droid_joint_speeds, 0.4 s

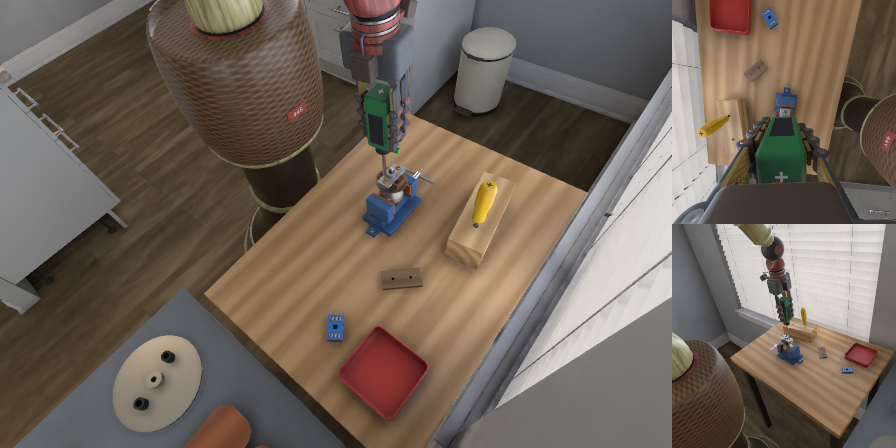R joints 5 6 35 104 1 34 72, 511 -39 270, 2 1 -100, -98 -21 -3, 41. Torso joints 365. Camera 840 -403 737, -46 31 -83, 71 70 -13

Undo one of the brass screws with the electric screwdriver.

[0.00, 0.00, 0.00, 0.00, 0.00, 0.00, 0.00, 0.76, 0.000]
